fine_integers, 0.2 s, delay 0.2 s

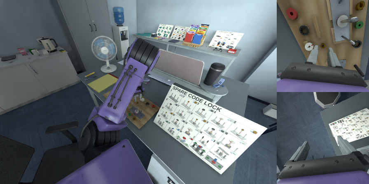R 461 -164 461, 0 0 -100, 0 100 0, 94. L 397 528 59, 0 0 -100, -97 23 0, 33. Base. Head 56 42. Camera 97 70 627, 42 62 -67, 83 -56 0
46146,-16355,46142,6,31403,-3,9400,39693,52760,5857,19490,-24603,18,3304,0,0,0,9784,7310

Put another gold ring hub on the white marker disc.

46106,-16454,46142,3,31405,0,9400,39704,52766,4740,18398,-25428,16,3304,0,-1,-5,9779,7309
